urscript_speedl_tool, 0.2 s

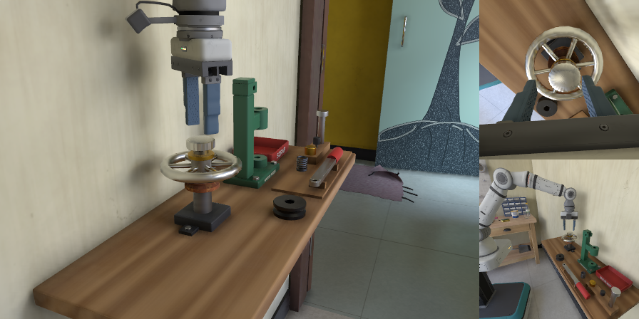R -58 145 608, -1 100 -1, -50 0 86, 55. Camera 314, 0 32 95, 100 0 0

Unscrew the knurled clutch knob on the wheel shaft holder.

speedl(in_tool([-0.008, 0.025, 0.096, 0.00, 0.00, 0.71]), a=5)
rq_move(128)
